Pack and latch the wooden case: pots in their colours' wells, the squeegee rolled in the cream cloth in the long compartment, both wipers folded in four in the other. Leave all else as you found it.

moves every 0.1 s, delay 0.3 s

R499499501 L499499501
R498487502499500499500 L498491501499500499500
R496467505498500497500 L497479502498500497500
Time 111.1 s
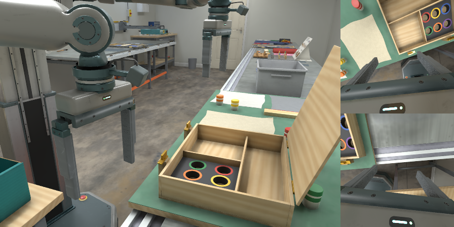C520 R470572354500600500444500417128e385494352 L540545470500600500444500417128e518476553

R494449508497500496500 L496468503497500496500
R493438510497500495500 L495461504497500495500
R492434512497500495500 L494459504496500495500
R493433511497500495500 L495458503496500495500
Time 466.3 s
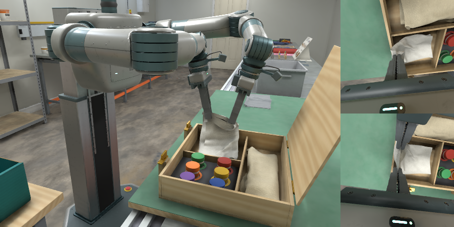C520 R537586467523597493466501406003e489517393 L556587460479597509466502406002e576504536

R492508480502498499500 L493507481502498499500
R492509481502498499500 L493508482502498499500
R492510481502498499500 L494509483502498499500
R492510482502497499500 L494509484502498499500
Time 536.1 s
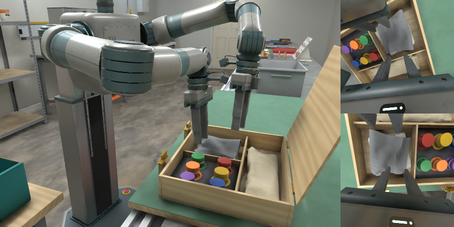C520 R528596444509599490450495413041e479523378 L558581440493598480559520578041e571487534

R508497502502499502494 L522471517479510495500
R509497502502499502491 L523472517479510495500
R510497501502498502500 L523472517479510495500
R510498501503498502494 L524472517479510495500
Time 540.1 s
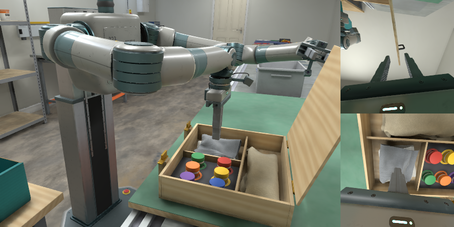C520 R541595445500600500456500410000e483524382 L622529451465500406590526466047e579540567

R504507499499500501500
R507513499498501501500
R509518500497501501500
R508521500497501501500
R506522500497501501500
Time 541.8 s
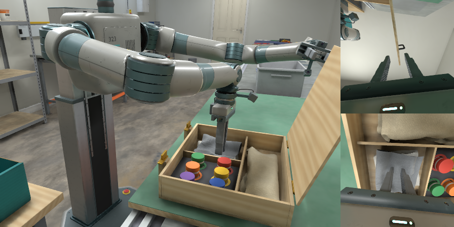C520 R545608444496600493455492411023e488530388 L622529451465500406590526466047e579540567

R494500492502500499500
R495500493502500499509
R495499493502500499500
R495499493
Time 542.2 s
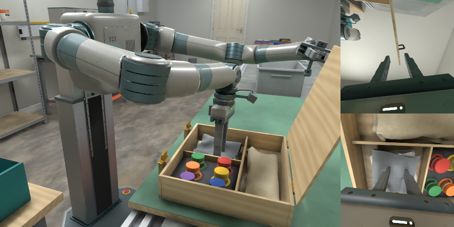C520 R543608442497600495455494411044e486530385 L622529451465500406590526466047e579540567

R495499493501500499500
R496500494501500499500
R496500494501500499500
R496500493
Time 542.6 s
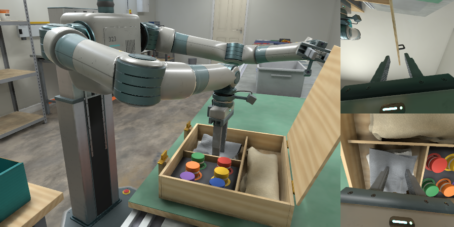C520 R542608439498600496455496411052e483531383 L622529451465500406590526466047e579540567

hold
hold
hold
hold
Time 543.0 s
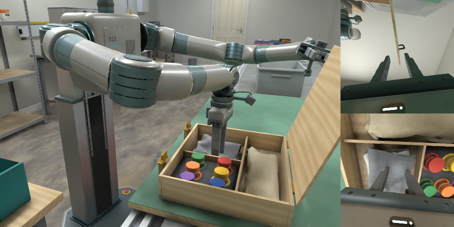C520 R541609438499600497455497411052e481531381 L622529451465500406590526466047e579540567

R498495500
R498490499
R497475499
R496462498500500500497e498477496
R494451497500500499500e497469495
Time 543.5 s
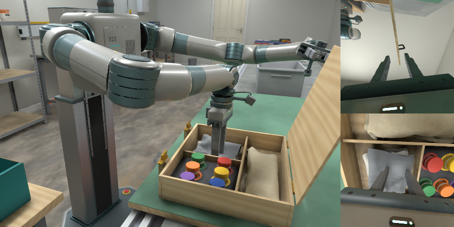C520 R541608437499600497455497411053e481530381 L622529451465500406590526466047e579540567

R493447494500499498496 Le501496496
R490446492500498497500
R488446490499498496496
R484448488499498495500
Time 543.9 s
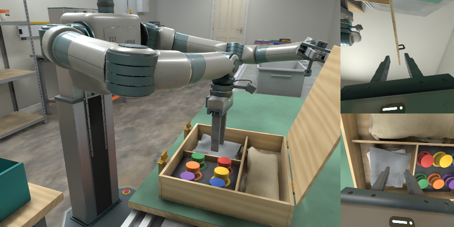C520 R540595436500600497455497411047e480522379 L622529451465500406590526466047e579540567

R483449485499498495500
R482453485499497495500
R483458486499497496497
R485467488499498497500
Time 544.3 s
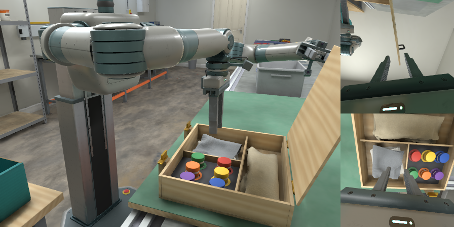C520 R536577432506600496457499410043e474512375 L622529451465500406590526466047e579539568

R488476490499499498500
R492485494
R495492497
hold
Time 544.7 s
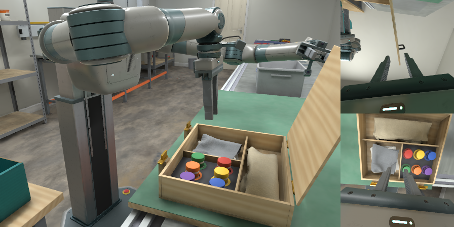C520 R532568429509599496459500409040e467506371 L621529451465500406590526466047e579539568

hold
hold
R500500502501503500500
R502501505501507500506
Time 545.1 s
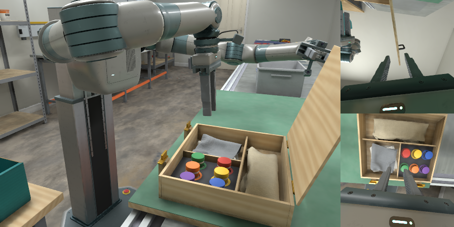C520 R531566428509599495459500409040e466505370 L622529451465500406590526466047e579539568

R504503510501512500500
R506504513501517500508
R508505516501521500500
R509506517502523500505
R509507518502524500500
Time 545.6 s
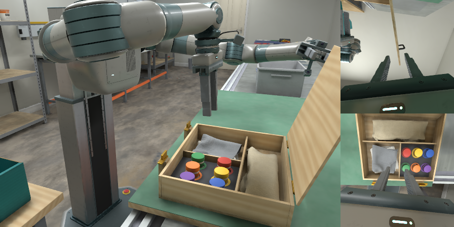C520 R532567430509600495450500413050e468505372 L621529451465500406590526466047e579539568

R509508518502525500504
R509508518502525500500
R510509518502525501505
R509509517502525501500
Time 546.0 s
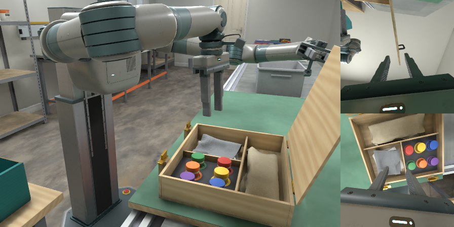C520 R535569436507600495430502429059e474506376 L622529451465500406590526466047e579539568

R509510517502525500504
R509510516502525500500
R509511516501525500505
R509513515501525500500
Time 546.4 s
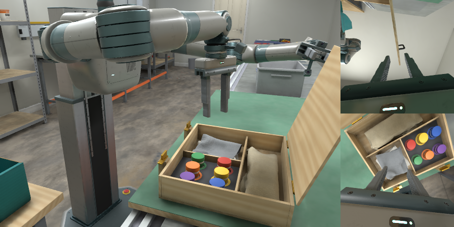C520 R539572441505600495413502450068e480508380 L622529451465500406590526466047e579539568

R508514515502525500504e515506513
R507515514502525500500
R506516513502525500505
R505517512502525500500
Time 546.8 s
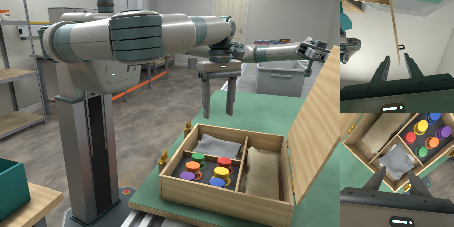C520 R542576446503600496403502475077e485510384 L622529451465500406590526466047e579539568

R505518511502525500504
R505519509502525500500
R504520508502525500500
R503521507502525500500
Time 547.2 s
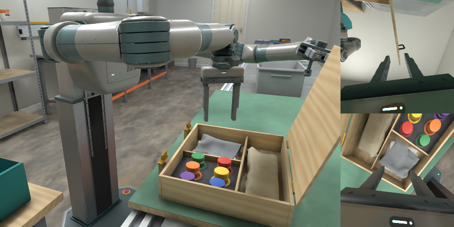C520 R544582450502600497400502505086e488512387 L622529451465500406590526466047e579539568

R503521506502525500500
R502521504502523501500
R501521503501520501503
R500521502501513500500
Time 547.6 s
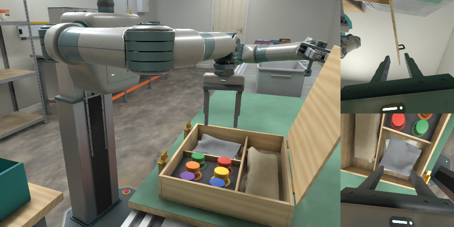C520 R546589453501600499405501532086e490517389 L622529451465500406590526466047e579539568

R499522502
R499523501
R499524500
R499524499
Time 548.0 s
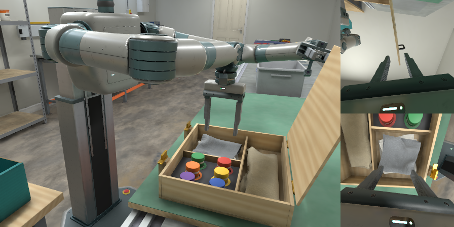C520 R546595453500600500410500544089e490521389 L622529451465500406590526466047e579539568

R499523500
R499519500
R498515500
R498511500500500500497
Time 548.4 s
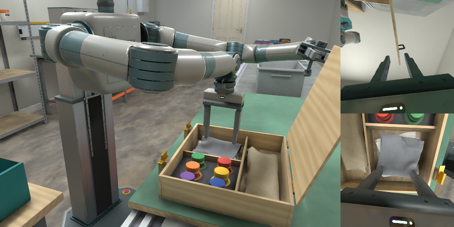C520 R546602453500600500411500545089e490526390 L622529451465500406590526466047e579539568

R498508500500500500496
hold
R499503500500500500503
hold
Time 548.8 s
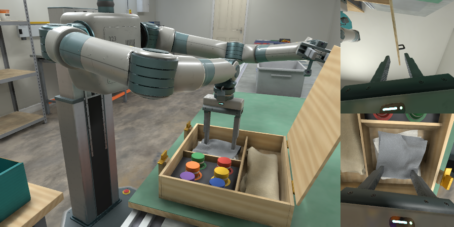C520 R546607453500600500411500545085e490529390 L622529451465500406590526466047e579539568

hold
hold
R498502500
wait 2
R498497500
R498491500
R498480500
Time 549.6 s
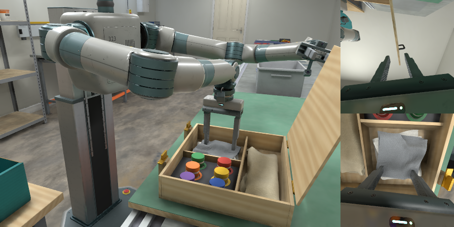C520 R546607453500600500411500545088e490529390 L622529451465500406590526466047e579539567

R498469500
R497455498
R494446497500499500500
R489441492500498500500
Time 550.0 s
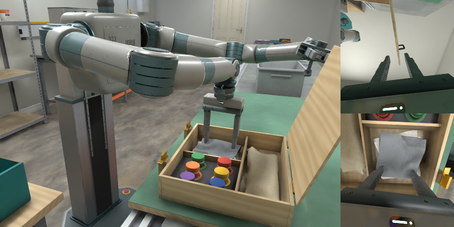C520 R546603453500600500411500545088e490526390 L622529451465500406590526466047e579539568

R483442487500498500492e486463487
R475446481500497500500
R469452475 L498499499
R462461470500498500492 L497499497
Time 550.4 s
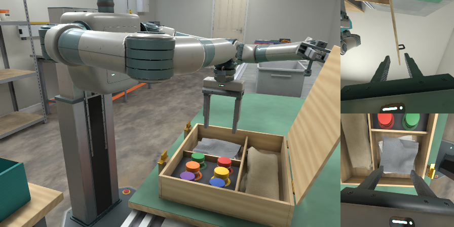C520 R544586451500600500410500544086e488516387 L622529451465500406590526466047e579539568

R457469466500498500500 L497499495
R453477465500498501492 L496499493
R451483463500497501500 L495499490500500500497
R449490462500497501492 L494499488
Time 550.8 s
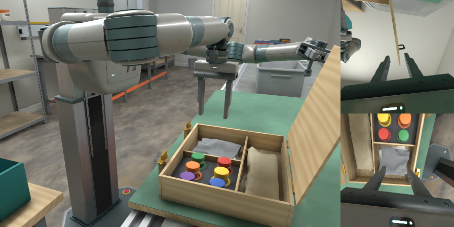C520 R534573443501600500409501542072e478508378 L621529450465500406590526466047e579539567

R448495462 L493499487500500500494
R448499462500498501492 L493498486
R447502463500498501500e442505474 L494498486500500500494
R447505463500498501492e439507476 L494498486
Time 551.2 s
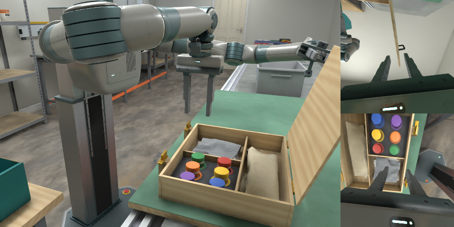C520 R517569430501600500408501539048e462507368 L620529446465500406590526466038e579539565

R448507464500498500500e438506480 L494499487500500500496
R451509467500498500493 L494499487
R456509471 L495499489
R465508477499498501497 L496499491
